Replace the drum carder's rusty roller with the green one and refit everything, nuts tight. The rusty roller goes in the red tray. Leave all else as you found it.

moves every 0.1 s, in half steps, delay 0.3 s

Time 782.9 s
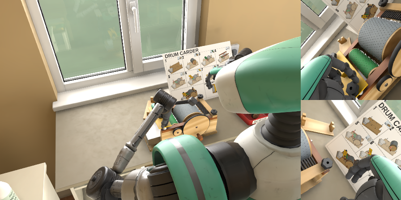C537 R567661485500600499429500571035t515522625i524572625m506573625r490540566l479539560e647618411 L507667434498600500504500400005t502468625i528442625m507456569r490460563l478460557e458651349

Lt503505500i498493500
Lt510507500i490492500
Lt515507500i486493500
Lt513504499i488497499
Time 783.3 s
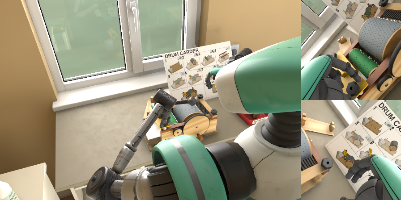C537 R567661485500600499429501571035t515522625i524572625m506573625r490540566l479539560e647618411 L507667434498600500504500400007t498469625i532439626m507456569r490460563l478460557e458651349

Lt508498499i493503499
Lt503491498i498509498
Lt501488498i500512498
Lt498489498i501511498
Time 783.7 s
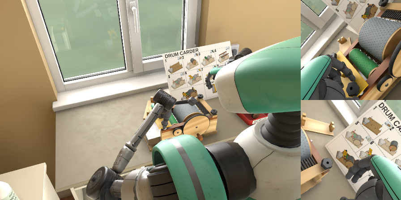C537 R567661485500600499429501571035t515522625i524572625m506573625r490540566l479539560e647618411 L507667434498600500504500400017t514476625i517431625m507456569r490460563l478460557e458651349

Li502510498
Lt497489498i503510498
Lt497488498i505511498
Lt496487498i505511497
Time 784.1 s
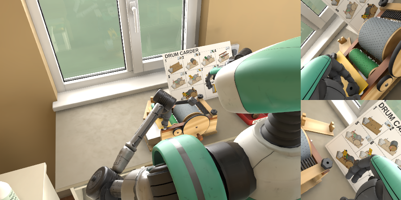C537 R567661485500600499429501571035t515522625i524572625m506573625r490540566l479539560e647618411 L507667434498600500504500400012t514473624i516435625m507456569r490460563l478460557e458651349

Lt496486498i505512497
Lt497485498i503512497
Lt499485498i502512497
Lt501485498i500512497
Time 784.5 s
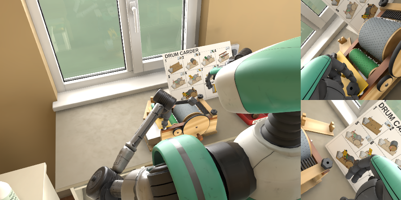C537 R567661485500600499429501571035t515522625i524572625m506573625r490540566l479539560e647618411 L507667434498600500504500400010t507471625i523437625m507456569r490460563l478460557e458651349

Lt497497500i503501500
Lt496500499i504498500
Lt496501499i504496500
Lt500504500i500495500
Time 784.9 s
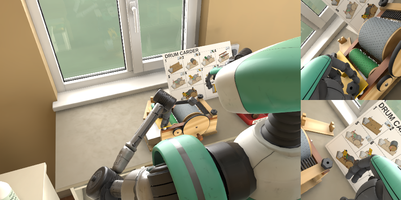C537 R567661485500600499429501571035t515522625i524572625m506573625r490540566l479539560e647618411 L507667434498600500504500400004t500468625i529442625m507456569r490460563l478460557e458651349

Lt507507500i493492500
Lt514508500i487492500
Lt515506500i486495500
Lt510501500i491501500
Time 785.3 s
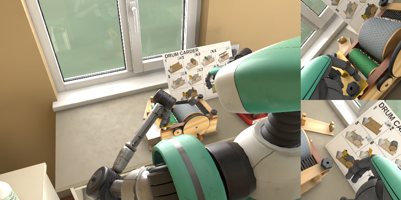C537 R567661485500600499429501571035t515522625i524572625m506573625r490540566l479539560e647618411 L507667434498600500504500400011t500472625i529435625m507456569r490460563l478460557e458651349

Lt505493499i497507499
Lt502488498i500512498
Lt499488498i501512498
Lt498489498i502511498
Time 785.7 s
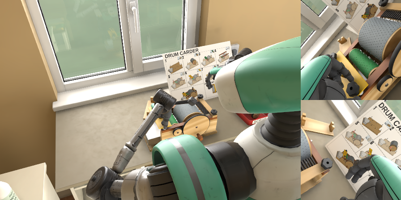C537 R567661485500600499429501571035t515522625i524572625m506573625r490540566l479539560e647618411 L507667434498600500504500400015t515475624i516433625m507456569r490460563l478460557e458651349

Lt497489498
Lt497489498i504511497
Lt497488498i505511497
Lt496487498i505512497
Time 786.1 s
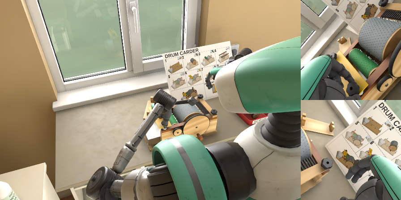C537 R567661485500600499429501571035t515522625i524572625m506573625r490540566l479539560e647618411 L507667434498600500504500400012t513473625i516435626m507456569r490460563l478460557e458651349

Lt497486498i504512497
Lt498485498i502512497
Lt500485498i501512497
Lt496496500i503502500
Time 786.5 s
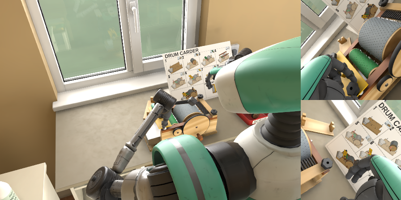C537 R567661485500600499429501571035t515522625i524572625m506573625r490540566l479539560e647618411 L507667434498600500504500400008t505470625i525439625m507456569r490460563l478460557e458651349

Lt496499500i504499500
Lt496501500i505497500
Lt499502500i502496500
Lt505505500i496494500
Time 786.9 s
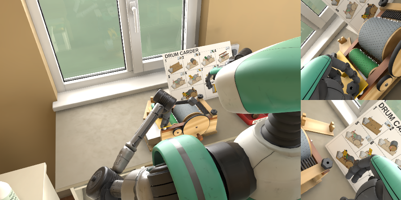C537 R567661485500600499429501571035t515522625i524572625m506573625r490540566l479539560e647618411 L507667434498600500504500400005t499468625i530440625m507456569r490460563l478460557e458651349

Lt512508500i489492500
Lt515507499i486494500
Lt512503499i489498500
Lt506496499i494504499
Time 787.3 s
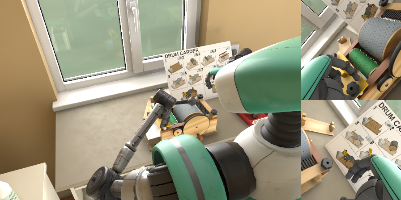C537 R567661485500600499429501571035t515522625i524572625m506573625r490540566l479539560e647618411 L507667434498600500504500400013t503473625i527434625m507456569r490460563l478460557e458651349

Lt503490498i499510498
Lt501488498i500512498
Lt498489498i501511498
Li502511498
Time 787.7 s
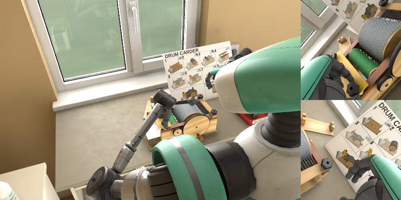C537 R567661485500600499429501571035t515522625i524572625m506573625r490540566l479539560e647618411 L507667434498600500504500400013t515474624i516434625m507456569r490460563l478460557e458651349

Lt497489498i504511497
Lt496488498i505511497
Lt496487498i505511497
Lt496486498i504512497
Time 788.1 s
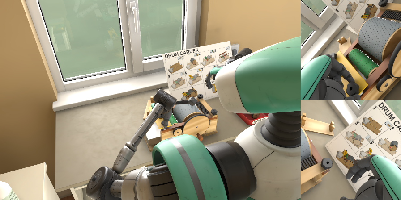C537 R567661485500600499429501571035t515522625i524572625m506573625r490540566l479539560e647618411 L507667434498600500504500400012t512473625i518436625m507456569r490460563l478460557e458651349

Lt497485498i503512497
Li501512497
Lt501486498i500512497
Lt496497499i503501500
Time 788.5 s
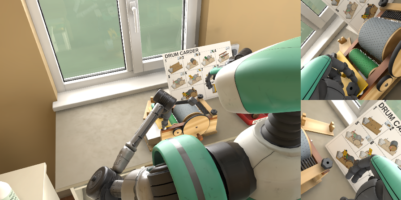C537 R567661485500600499429500571035t515522625i524572625m506573625r490540566l479539560e647618411 L507667434498600500504500400008t505470625i526439625m507456569r490460563l478460557e458651349

Lt495500499i504497500
Lt496501500i503496500
Lt502505500i499494500
Lt509507500i492492500
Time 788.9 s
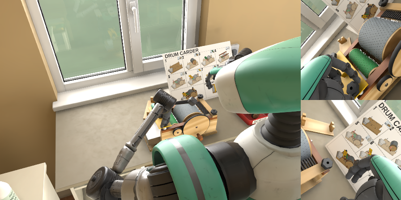C537 R567661485500600499429501571035t515522625i524572625m506573625r490540566l479539560e647618411 L507667434498600500504500400004t499468624i530441625m507456569r490460563l478460557e458651349

Lt514508500i486493500
Lt514506500i487495500
Lt509499500i492502500
Lt504492499i497508499
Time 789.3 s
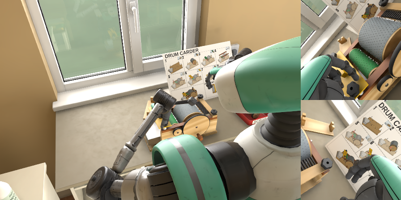C537 R567661485500600499429501571035t515522625i524572625m506573625r490540566l479539560e647618411 L507667434498600500504500400015t507474624i523432625m507456569r490460563l478460557e458651349

Lt501487498i500513498
Lt498488498i501511498
Li502510498
Lt497489497i503510497
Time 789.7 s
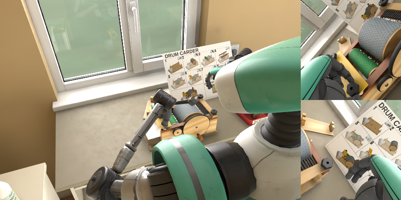C537 R567661485500600499429501571035t515522625i524572625m506573625r490540566l479539560e647618411 L507667434498600500504500400013t515473624i515435625m507456569r490460563l478460557e458651349

Lt497488497i504511497
Lt496487497i505511497
Lt496486498i505512497
Lt496485498i504512497
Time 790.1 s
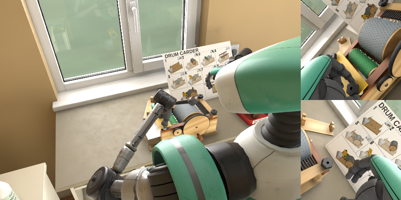C537 R567661485500600499429501571035t515522625i524572625m506573625r490540566l479539560e647618411 L507667434498600500504500400012t511473624i519436625m507456569r490460563l478460557e458651349

Lt498485498i502512497
Lt500485498i501512497
Lt496496499i503502500
Lt495499500i504499501
